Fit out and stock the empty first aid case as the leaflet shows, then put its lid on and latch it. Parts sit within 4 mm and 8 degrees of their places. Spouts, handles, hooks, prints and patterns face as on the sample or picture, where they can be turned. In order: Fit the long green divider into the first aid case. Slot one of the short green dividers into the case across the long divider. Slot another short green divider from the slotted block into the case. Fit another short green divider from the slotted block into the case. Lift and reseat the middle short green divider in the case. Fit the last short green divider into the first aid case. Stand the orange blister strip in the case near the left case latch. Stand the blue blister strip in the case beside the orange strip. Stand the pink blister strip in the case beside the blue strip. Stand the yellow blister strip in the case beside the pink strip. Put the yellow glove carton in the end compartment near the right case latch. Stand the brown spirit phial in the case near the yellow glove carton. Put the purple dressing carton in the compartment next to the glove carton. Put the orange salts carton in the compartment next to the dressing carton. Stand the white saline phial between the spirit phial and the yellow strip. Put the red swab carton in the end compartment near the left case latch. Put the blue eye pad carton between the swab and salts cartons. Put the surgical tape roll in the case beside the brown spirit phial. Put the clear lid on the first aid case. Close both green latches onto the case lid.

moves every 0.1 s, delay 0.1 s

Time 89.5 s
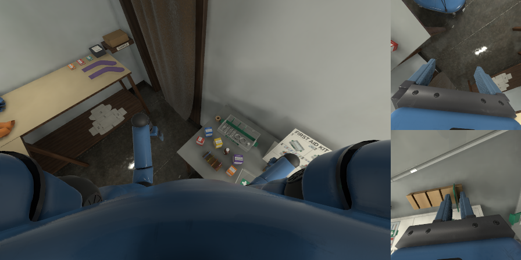C561 R625726296500600500429500570022e559651254 L437688337499600504400499498094e445650258

hold
hold
hold
hold
hold
R500494500
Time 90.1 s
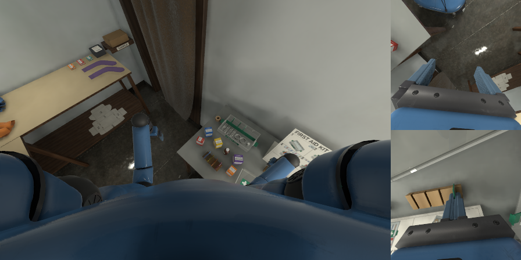C561 R625726296500600500429500570002e559651254 L437688337499600504400499498094e445650258

R500486500
R500475500
R500466501
R498464507
R496466515501500500500
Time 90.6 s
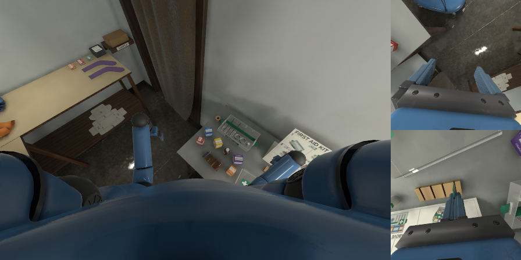C561 R625714296500600500429500570002e558651253 L437688337499600504400499498094e445650258

R494475530502499499500
R491486544502499498500
R488494554503499498500
R487498560504499497500
R486499562504499497500
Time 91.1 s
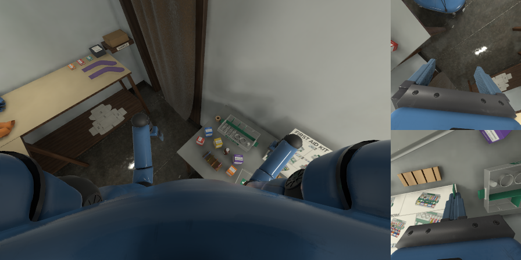C561 R620704318504600503428500569002e562650258 L437688337499600504400499498094e445650258

R486499562504499497500
R487499562504499497500
R487500561504499497500
R488505554504499498500
R490510545503499498500
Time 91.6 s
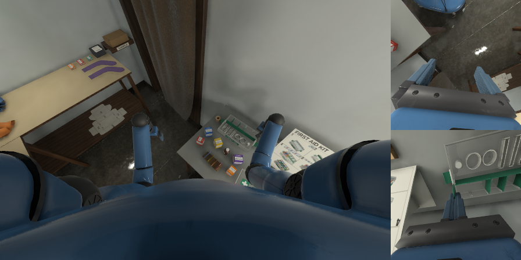C561 R613704352510599510427500568002e568646275 L437688337499600504400499498094e445650258

R494517530
R497521516502500499500
R499519506
R500513500
R500506499
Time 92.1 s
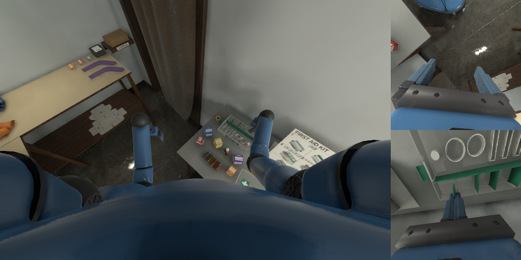C561 R610713364511599513426500567002e570642285 L437688336499600504400499498094e445650258

hold
hold
R501500500
R501502500
R500505500
R500505499499500500500
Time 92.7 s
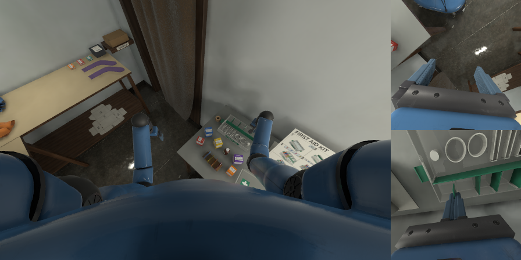C561 R611715364511599513426500567002e571642285 L437688336499600504400499498094e445650258

R499504498498499501500
R498504498498500502500
R499505499497500503500
R500505500495500505500
R501504501494500505500
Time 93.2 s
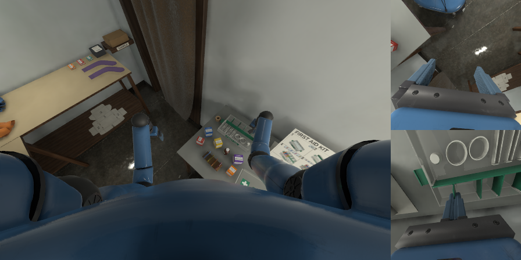C561 R610718364508599508426500567002e572641288 L437688337499600504400499498094e446650258

R501505501495500504500
R501505500496500503500
R500505499497500503500
R500506499498500502500
R500507499
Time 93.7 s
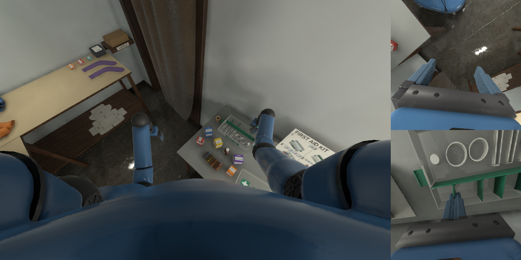C561 R611721364500600500426500567002e577635296 L437688336499600504400499498094e446650258

R500506499499500500500
R500506499
R500507499
R500507499
R500507499
